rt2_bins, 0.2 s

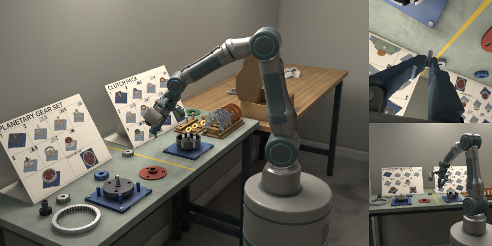R 557 101 105, 47 6 -88, -14 99 -1, 10. Base. Camera -450 1593 838, 46 -81 -36, -87 -49 -2

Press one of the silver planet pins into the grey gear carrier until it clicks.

0 125 165 129 128 126 145 255 128 128 128
